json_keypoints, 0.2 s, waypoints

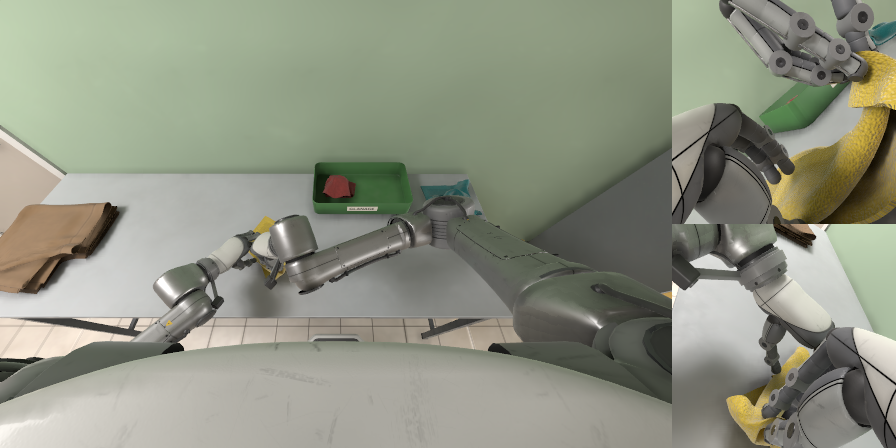R 362 169 908, -4 -7 -100, 50 86 -9, 0, tips 17 39 135, 27 54 136, 7 57 136, -11 51 132. L 431 251 841, 39 -26 -88, -72 51 -47, 42, tips 14 -22 134, 24 -80 135, 6 -80 135, -12 -80 132. Base. Head 0 57. Camera 123 3 1494, 54 0 -84, 0 -100 0
{"right": {"points": [367.5, 178.4, 1027.8, 357.3, 160.8, 909.1, 367.2, 178.1, 907.4], "thumb": [16.6, 38.9, 134.9], "index": [27.2, 53.6, 135.6], "middle": [6.7, 56.7, 135.9], "ring": [-11.1, 51.5, 131.7]}, "left": {"points": [384.6, 282.3, 946.5, 409.0, 266.3, 826.0, 453.7, 235.0, 855.1], "thumb": [13.8, -21.8, 134.1], "index": [24.5, -79.9, 135.2], "middle": [6.5, -79.8, 135.2], "ring": [-11.6, -80.4, 131.7]}, "base": [0.0, 0.0, 0.000], "head": [0.001, 0.999]}

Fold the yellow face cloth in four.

{"right": {"points": [366.7, 177.4, 1027.8, 357.1, 160.8, 908.9, 366.9, 178.2, 907.4], "thumb": [19.6, 63.0, 125.8], "index": [21.4, 40.8, 129.9], "middle": [5.6, 49.8, 132.0]}, "left": {"points": [389.7, 279.9, 941.6, 414.0, 264.0, 821.1, 458.9, 232.6, 850.2], "thumb": [13.7, -21.6, 134.1], "index": [24.5, -80.3, 135.2], "middle": [6.5, -80.5, 135.3]}, "base": [-0.1, -0.2, 0.000], "head": [0.002, 0.998]}
